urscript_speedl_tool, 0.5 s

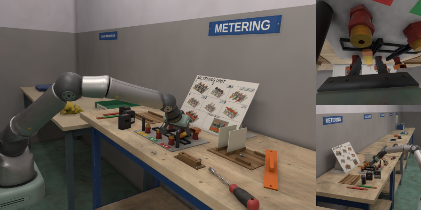R 133 347 1080, 41 71 58, -81 -1 58, 41. Base. Camera 385, 1 21 98, 100 -4 0

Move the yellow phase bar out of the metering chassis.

speedl(in_tool([0.001, 0.000, 0.005, 0.00, 0.00, 0.00]), a=5)
rq_move(250)
set_base([0.000, 0.000, 0.000])
